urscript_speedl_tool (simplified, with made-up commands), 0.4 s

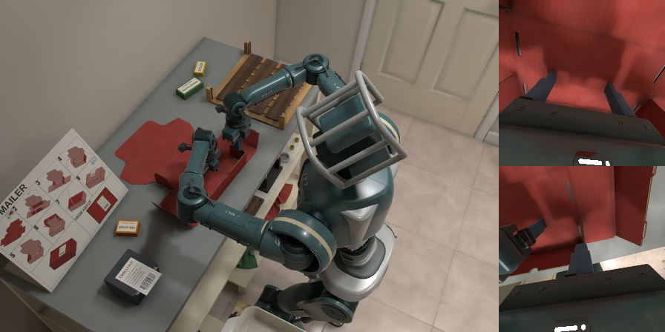R -44 1282 1083, 4 100 -3, 55 1 84, 0. L -155 1350 998, -1 100 0, 55 0 84, 91. Base. Camera 1365, 0 79 61, 100 0 0

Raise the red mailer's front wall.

right: speedl(in_tool([-0.101, -0.001, -0.034, 0.00, 0.00, 0.00]), a=5)
right: rq_move(254)
left: speedl(in_tool([0.000, 0.000, 0.000, 0.00, 0.00, 0.00]), a=5)
left: rq_move(44)
set_base([0.000, 0.000, 0.000])
